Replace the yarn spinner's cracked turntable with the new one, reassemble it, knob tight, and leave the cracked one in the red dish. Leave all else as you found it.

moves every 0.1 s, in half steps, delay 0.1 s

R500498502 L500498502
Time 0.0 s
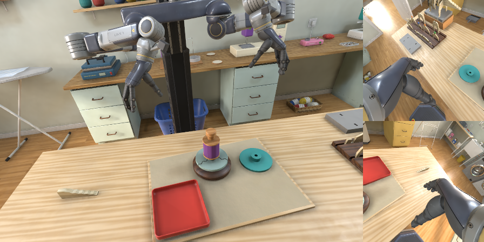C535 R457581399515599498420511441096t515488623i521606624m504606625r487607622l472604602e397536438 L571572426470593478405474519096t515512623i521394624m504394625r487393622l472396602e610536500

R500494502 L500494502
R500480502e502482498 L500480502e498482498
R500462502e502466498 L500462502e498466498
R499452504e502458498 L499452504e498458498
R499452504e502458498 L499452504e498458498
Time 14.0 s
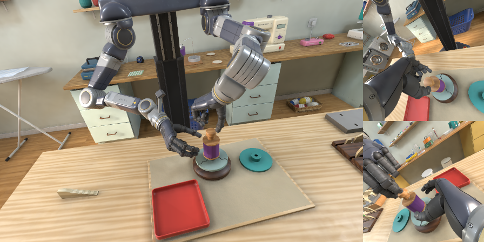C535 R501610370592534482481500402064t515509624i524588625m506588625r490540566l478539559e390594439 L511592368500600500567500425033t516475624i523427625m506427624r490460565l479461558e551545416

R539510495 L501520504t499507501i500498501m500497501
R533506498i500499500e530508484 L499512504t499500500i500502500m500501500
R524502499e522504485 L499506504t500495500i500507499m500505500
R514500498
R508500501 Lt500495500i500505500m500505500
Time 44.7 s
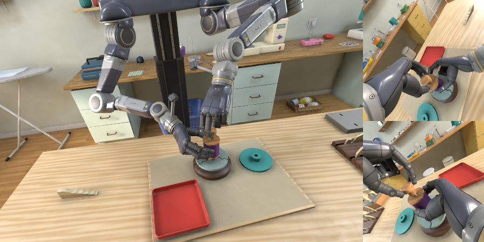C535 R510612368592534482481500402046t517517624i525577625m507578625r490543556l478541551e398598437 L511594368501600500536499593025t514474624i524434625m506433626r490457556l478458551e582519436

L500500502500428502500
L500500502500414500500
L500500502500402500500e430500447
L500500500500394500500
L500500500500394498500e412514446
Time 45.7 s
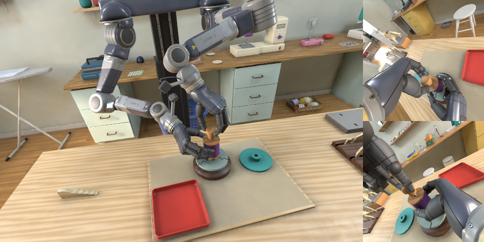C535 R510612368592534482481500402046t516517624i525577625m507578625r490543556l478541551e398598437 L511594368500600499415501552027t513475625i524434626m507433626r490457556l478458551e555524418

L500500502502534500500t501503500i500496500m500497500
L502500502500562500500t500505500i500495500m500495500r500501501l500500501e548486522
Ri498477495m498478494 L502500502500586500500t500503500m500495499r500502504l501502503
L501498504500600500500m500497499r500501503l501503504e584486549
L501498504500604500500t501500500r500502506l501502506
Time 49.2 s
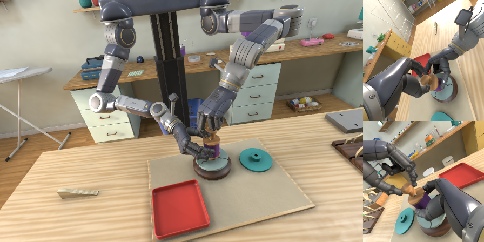C535 R510612368592534482481500402046t516517624i525577626m506578626r490543556l478541551e398598437 L511594368501600500579499561025t514474624i524434625m506434625r490460560l479460554e586535437

L499500504500434502500t503487497i499508498m500504498l500499498e490440499
L499500504500434502500i498508498r500499498l500499498e485470490
L498500504500434500500m500505498
L498500504500432500500t503485496i498510497m500506498r499499499l500499499
L498500502500422500500t503483496i498511497m500507498
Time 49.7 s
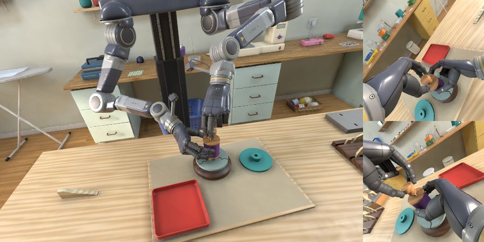C535 R510612368592534482481500402046t516517624i525577626m506578626r490543556l478541551e398598437 L511594368500600500528500596026t514474624i524433626m506433625r490459557l478459551e583521436

L498498502500410500500t504483495r499499499e440494452
Ri496476494 L498498502500400500500r500498499
L500500500500394500500e413508442
L500498500500396500500
L500498502502406498500e421516460
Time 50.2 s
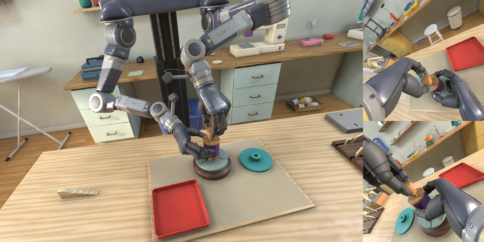C535 R510612368592534482481500402046t516517624i524578626m506578626r490543556l478541551e398598437 L511594368499600499436500577025t514474624i524434626m506434625r490457556l478458551e563521421

L500498502502430498500t502490498i499505499m500503499
L500498502502462500500t500499500i500501500m500501500
L500498502502486500500t500501500i500498500m500499500
Lt501502500i500497500m500497500
Lt501503500i500496500m500496500
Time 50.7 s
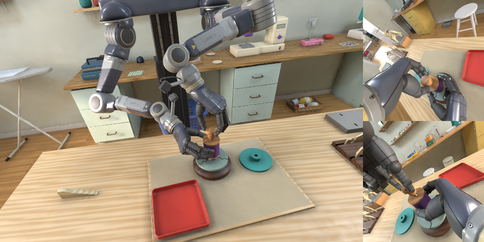C535 R510612368592534482481500402046t516517624i524577626m506578626r490543556l478541551e398598437 L511594368500600500414500551029t513477625i524433626m506433625r490457556l478458551e555523418

Lt501504500i500495500m500495500r500501502l500501501
Lt501502500r500502503l501502503
Lr500502507l501502506
L499500504500506500500r500500505l500500504
L499500504500518500500r500501503l500501503
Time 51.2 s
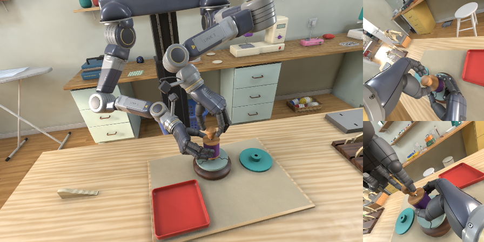C535 R510612368592534482481500402046t516517624i524577626m506578626r490543556l478541551e398598437 L511594368500600500414500552037t515480625i524427626m506428625r490459561l479460555e554524418

L502500502500540500500r500500502l500500502
L502500500500568500500r500500502e553484525
L502498502500590500500r500500502l500500502
L501498504500602500500r500500502e586486551
L500500502500602502500e580492555
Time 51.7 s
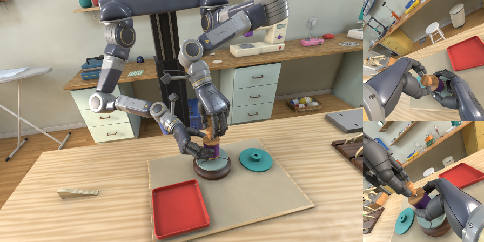C535 R510612368592534482481500402046t516517624i524577626m506578626r490543556l478541551e398598437 L511594368501600500467500595037t515480625i524427626m506428625r490459565l478461559e570520426

L500500502500594502500r500501501l501500501
L500500502500588500500r500501501e553494545
L500500502500578500500
L502498500500568502500
L500498500500564502500
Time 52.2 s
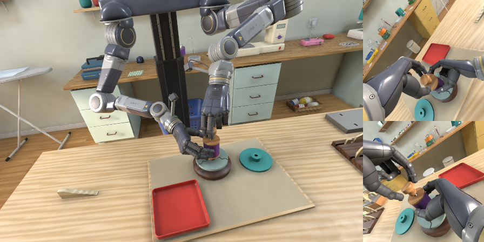C535 R510612368592534482481500402046t516517624i524577626m506578626r490543556l478541551e398598437 L511594368500600501544499590037t515480625i524427626m506428625r490460566l479461560e584521437

L500498500500566500500
L500500500500568500500e512582502
L500500502500568500500
L502500502500572500500
Rt501543484i498476494 L500500502500584500500
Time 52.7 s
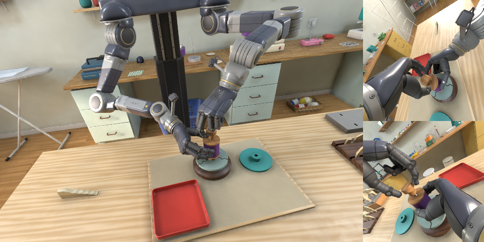C535 R510612368592534482481500402046t516517624i524578626m506578626r490543556l478541551e398598437 L511594368500600501589500545037t515480625i524427626m506428625r490460566l479461560e585539436

L498500502498594500500
L498500500498600500500e427512440
L500500500500606498500
L500498502500604498500
L500498502500594500500t500495500i500505500m500504500e394482448
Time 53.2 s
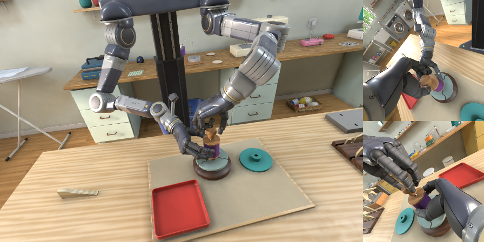C535 R510612368592534482481500402045t516517624i525577626m506578626r490543556l478541551e398598437 L511594368500600500593500462037t515480625i524427626m506428625r490460566l479461560e570544424

L500498502498568500500t500494500i500506500m500505500
L502498502498542498500i500506500
Lt500500499i500507500m501505500
L502500502500498498500t500501500i500502500m501505500
L502500502500476498500t500499500i499503499m501500500
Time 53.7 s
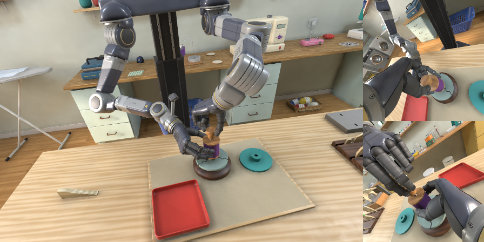C535 R510612368592534482481500402045t516517624i525577626m506578626r490543556l478541551e398598437 L511594368499600500567501426028t515477624i524434626m506433625r490460566l479461560e552541416

L502500500500452498500t500491499i499504499m500502499r500500499l500500499e554504521
L504500501498424500500t501484497i499507498m499504498r500500497l500500497
L504500501498402500500t502481495i499510498m499508497
L502500502498392500500i498510497r500500497e602512568
L502500502500390502500t504482496i498512497m500510497r500500497l501499498e588494566
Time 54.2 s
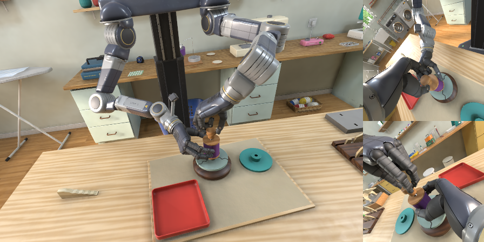C535 R510612368592534482481500402045t516517624i525577626m506578626r490543556l478541551e398598437 L511594368501600500598499481025t514474624i525434626m506433625r490460563l479460557e570544424

L500498502500400502500l501499498e568470555
L500498502498410502500r500500497l501499498e547446540
L500500502498418500500t504482495r500500497l500500498
L502500502500426500500
L499500504500432500500r500499497l500500498
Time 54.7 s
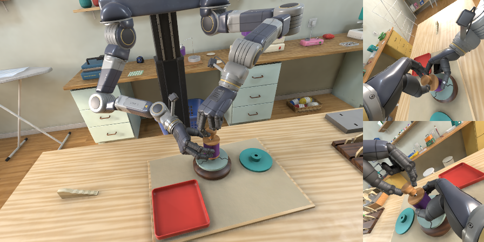C535 R510612368592534482481500402045t516517624i525577626m506578626r490543556l478541551e398598436 L511594368500600501573499568025t515474625i525434626m507434626r490460559l479460554e586530438

L499500504500436500500
L499500504500434500500e481466488
L499500504500432500500m499509496r499499499l500499499
L499500504498430500500
L499500504498422500500e454484464
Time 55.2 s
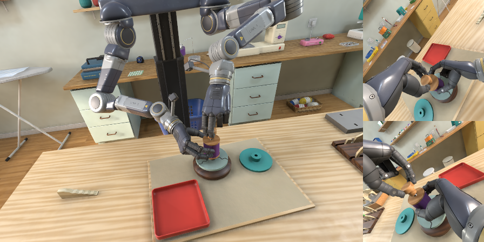C535 R510612368592534482481500402045t516517624i525577626m506578626r490543556l478541551e398598437 L511594368500600501525499597025t515474625i525434626m506434625r490459557l478459552e583521436

L498500502500408500500t504482495r500498499l500499499
L498500502500398498500e425502444
L498500502500394498500
L500500502500400498500e414514451
L500500502500410498500
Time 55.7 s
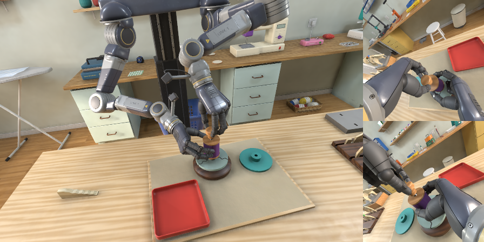C535 R510612368592534482481500402045t516517624i525577626m506578626r490543556l478541551e398598437 L511594368499600500440499580025t516474625i524434626m506435625r490457556l478458551e566520423

L500500502500438498500
L500500502500470498500
hold
L500500502500498500500t501484496i498510497m500506498
Lt501487497i498509498m500504499
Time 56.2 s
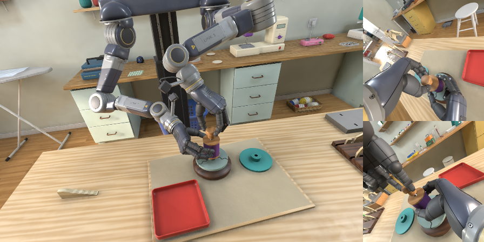C535 R510612368592534482481500402045t516517624i525577626m506578626r490543556l478541551e398598437 L511594368500600500414500551025t516474625i524434626m506435625r490457556l478458551e554523418

hold
Lm500505498
Li499510497
hold
L500496502
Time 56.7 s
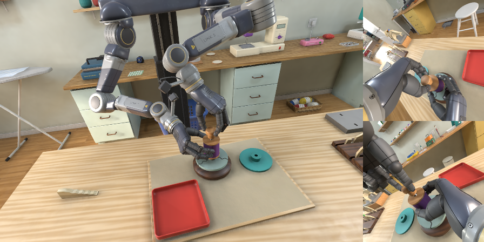C535 R510612368592534482481500402045t516517624i525577626m506578626r490543556l478541551e398598437 L511594368500600500414500551025t516474625i524434626m506434625r490457556l478458551e554524418

L500494502
L500494502
L500494502
hold
hold
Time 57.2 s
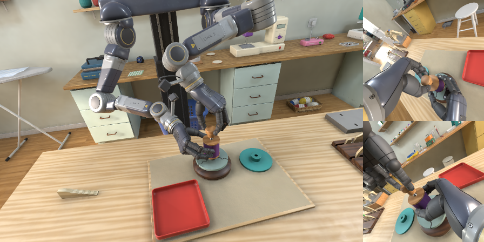C535 R510612368592534482481500402045t516517624i525577626m506578626r490543556l478541551e398598437 L511593368500600500414500551025t516475625i525434626m506435625r490457556l478458551e554523418

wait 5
L500498500
hold
hold
L500498502t500486497m501504499
L500492502
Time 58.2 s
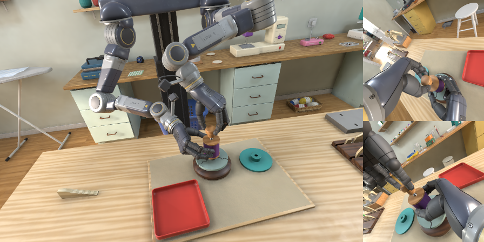C535 R510612368592534482481500402045t516517624i525577626m506578626r490543556l478541551e398598437 L511593368500600500414500551025t516475625i525434626m506435625r490457556l478458551e554523418

L500486500
L504480499500504500500e503484504
L508478497500508500500e509480507
L517484492500516500500t503486496
L526492483500524500500
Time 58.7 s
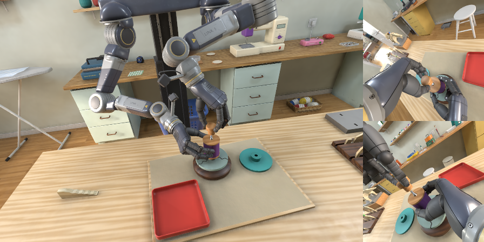C535 R510612368592534482481500402046t516517624i525577626m506578626r490543556l478541551e398598437 L512589367500600500416500553025t514475625i525435626m507434625r490457556l478458551e555520419

L533500480500530500500
L537506477500534500500
L537508477500536500500
L537506477500536500500e545498526
L537506477500536500500e543498528
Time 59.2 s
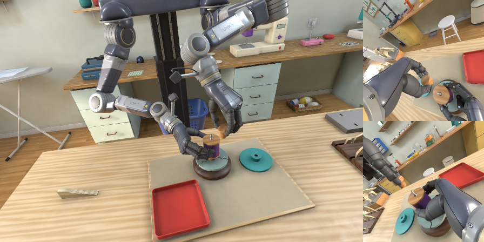C535 R510612368592534482481500402045t516517624i525577626m506578626r490543556l478541551e398598437 L521589361500600500434500575025t515475624i525435626m507434625r490457556l478458551e567519424

L538506475498536500500i498509497m499506498e543506528
L536508474498536502500t503486497m499505498e539510525
L533512478500536502500
L531520482500534500500m500505498
L526528483500534500500t502483495i498510497
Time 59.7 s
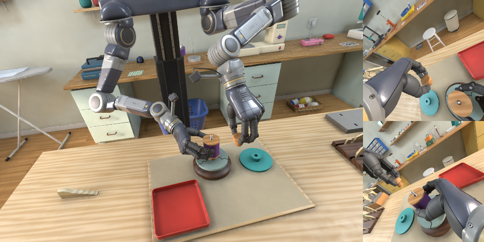C535 R510612368592534482481500402045t516517624i525577626m506578626r490543556l478541551e398598437 L531592354500600500464500593025t516475625i525435626m506435625r490457556l478458551e578521431

L520540486500536500500t502485497i498509498
L515548490498536500500e519532512
R498498502 L515550492500536500500t502484496i498510497m500505498
R498490502 L515550494500536500500t502482495i498511497m500506498
R500478500t503543484m500477492 L513550492500536500500t502484495m500505498
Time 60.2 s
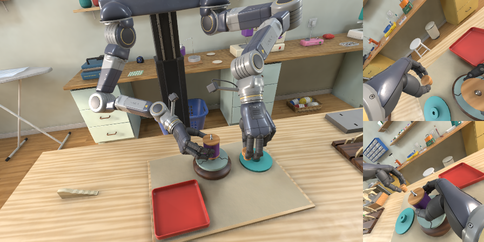C535 R510612368592534482481500402046t515517624i524577626m506578626r490543556l478541551e397598436 L536603350500600501498499600025t516475625i524434626m506435625r490457556l478458551e584529435

R498464502 L513548494500536500500t502482495m500506498
R496454501 L511550493498534500500t502481495i498512497
R498448502e489472462 L511552495498532500500e498550502
R498444502e489468458 L506552499498528500500e494548499
R498442502e493470463 L502548500498522500500
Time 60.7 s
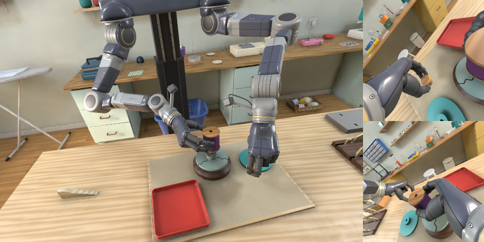C535 R510603368592534482481500402045t514517624i525577625m507578626r490543556l478541551e395593430 L540618348500600500530500595025t516474624i524434626m506435625r490457556l478458551e585542437

R500444502e494470465 L498540502500514500500
R500448502 L498530502500508498500t501487497i498510497m500504499
R500460502t506543484 L498518502
R500474502 L500508502500502500500
R500486502 Lt502485496
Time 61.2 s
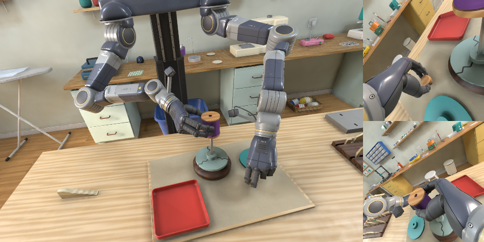C535 R510589368592534482481500402045t514517624i525577625m507578626r490543556l478541551e394585421 L540628347500600500541500591025t515475625i524435626m506435625r490457556l478458551e584551437

Lt502483496m500505498
Lt502482495i499511497m500506498
Lt502481495
L499502504
hold
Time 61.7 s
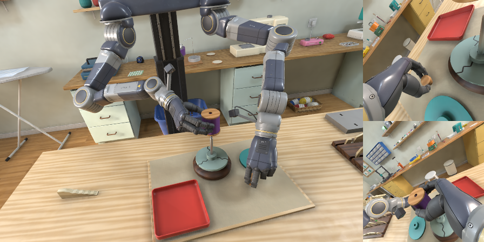C535 R510587368592534482481500402045t515517624i525577625m507578626r490543556l478541551e394585421 L540628347500600500542500591025t515475625i524435626m506435625r490457556l478458551e583551437

R498500502
hold
R498498502
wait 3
R483498504 Lt501490498i499506499m500503499
R461498509t506544484i496476494e463490517 Lt500501500i500501500m500501500
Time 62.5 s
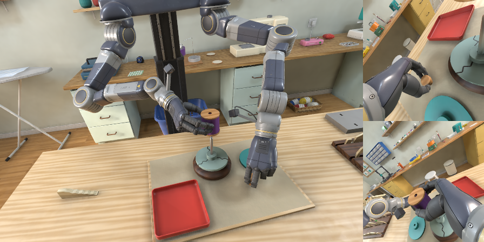C535 R509587368592534482481500402045t515517624i525577625m507578626r490543556l478541551e392585422 L540628347500600500542500591025t515475625i524435626m506435625r490457556l478458551e584551437

R432498513e439480537 Lt500502500i500498500m500498500
R411498519e420472556 L499500504t500502500i500497500m500497500
R398496521e412460569 L499488504t500503500i500496500m500496500
R394496523e413450578 L499470504t500507500i500491500m500492500r500501502l500501501
R394496523e419442584 L500448502t500506500i499491499m500492500r500503504l501502505
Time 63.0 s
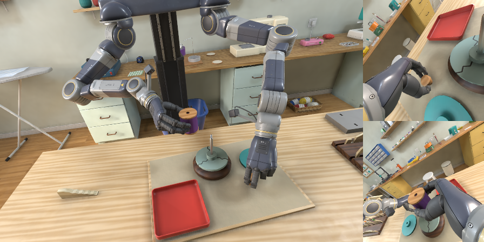C535 R490587372592534482480500402045t518516624i523577625m506577625r490543556l478541551e376579434 L540628347500600501542500591031t515478625i525432626m506432625r490457556l478458551e584551437

R394496523e430434590 L500436502i499494499r500501505l500501503
R396496523e442430591 L500444502t500501500r500501503l501502505
R404496522t502544484m499479493 L500462502m501499500r500499504l500500503
R429496517 L500480502l500500502
R454498510 Lt500499500r500499503l500500502
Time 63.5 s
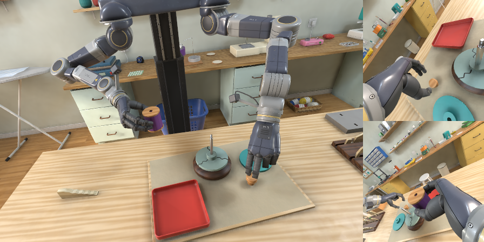C535 R462586378592534482480500402045t518516624i523577625m506577625r490543556l478541551e358562459 L540614347500600500542500591045t515483625i524423625m506424625r490459561l478460556e586543438

R477500503 Lr500500502
R494500501
Lr500501501l501500501
Lr500501501
Ll500501501
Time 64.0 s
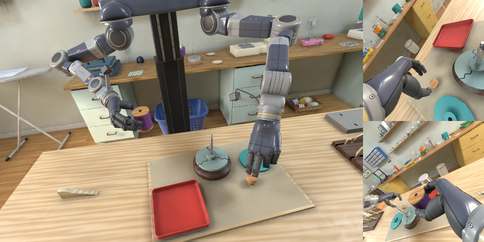C535 R456586379592534482481500402045t517516624i522577625m506577625r490543556l478541551e356558465 L540614347500600500542500591044t515483625i524423625m507424625r490459565l479460559e586543438

Rt502544484i499476494 Lr500501501l500501501
R502498502
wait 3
Lt500501500i500499501m500501500
Lt500507501i498492502m499509497
Lt500517501i495481501m498525480
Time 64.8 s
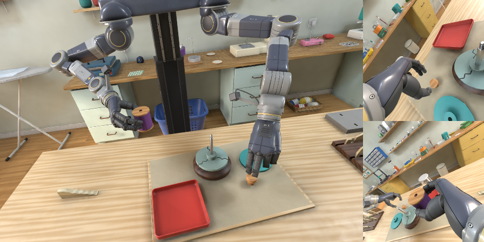C535 R456586379592534482481500402045t516516624i524577625m506577625r490543556l478541551e356558465 L540614347500600500542500591045t515483625i524422626m507424625r490460566l479461560e586543438

Lt500525499i493477499m499531459
Lt500523497i494480496m501522460
Li496489497m501507471
Lm501501490
Lm500500495
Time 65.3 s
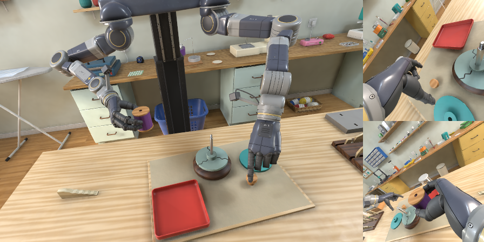C535 R456586379592534482481500402045t516516624i524577625m506577625r490543556l478541551e356558465 L540614347500600500542500591069t515510623i516396624m506457580r490460566l479461560e586543438

Lm500500497
L499498506500498502500t500486502i499508502
Rt502544484i498477494m500478493 L497498510498492504500t500483502i499512502
L494496515497486508500t500485501i500511501
L489494523498478514500t500490500i500512500
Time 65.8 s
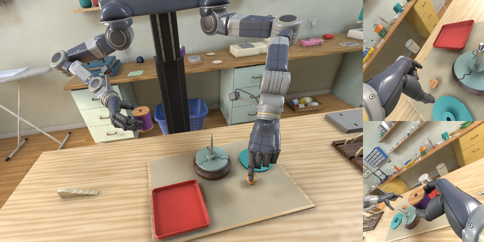C535 R456586379592534482481500402045t515516624i524577625m506577625r490543556l478541551e356558465 L540614348499600500539501592058t515502625i515401625m506456574r490460566l479461560e587543439

L486494528498472518500t500489500i500511500e518484520
L484496530495470520500t500494500i500511500e516482518
L484496532495470520500t500495500i500504500e516494520
L484496532497468520500t500497500i500504500
L484496532497468520500t500499500
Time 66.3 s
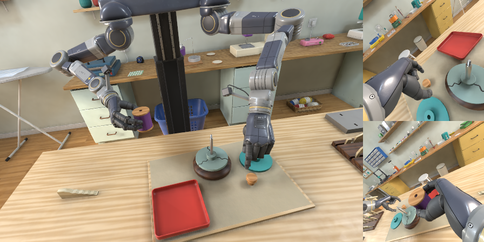C535 R456586379592534482481500402045t514517624i524577625m507578626r490543556l478541551e356558465 L535612356482598494512509599036t515488625i515418626m506456574r490460566l479461560e593540446

R502498502 L484496532497468520500t501494499i501508499m500500498r500500498l500499498
Rt505544484 L484494532497468520500t500500499i500502500m501500500r499500500l501500500
L484496532497468520500t501493499i501508499m500500499r500500499l500500499
L482496530495468520500t500502500i500497500m500500501r500500501l500500501e500564532
L482496530495468520500
